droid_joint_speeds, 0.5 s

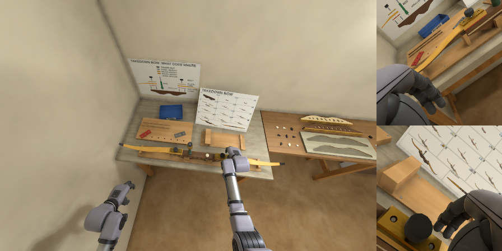R joints 8 -3 74 -10 -46 11, 529 -261 98, 0 0 -100, 99 -13 0, 55, tips 15 12 124, 24 82 125, 5 82 125, -11 40 67, -27 38 60. L joints -32 14 119 11 -49 2, 304 315 147, 0 -1 -100, -100 9 0, 50, tips 14 -14 124, 23 -79 126, 5 -79 125, -11 -40 66, -27 -37 59. Torso joints 719. Base. Head 0 58. Camera 229 0 968, 53 0 -85, 0 -100 0

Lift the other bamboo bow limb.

[0.01, 0.00, -0.06, -0.01, 0.05, 0.01, 0.51, 0.000, 0.009, 0.000, 0.000, -0.010, 0.000, 0.000, -0.011, 0.000, 0.000, 0.000, 0.000, 0.000, 0.000, 0.000, 0.00, 0.00, 0.00, 0.00, 0.00, 0.00, 0.48, 0.000, 0.000, 0.000, 0.000, 0.000, 0.000, 0.000, 0.000, 0.000, 0.000, 0.000, 0.000, 0.000, 0.000, 0.000, 0.000, 0.000, 0.000, 0.000, 0.00, 0.00]
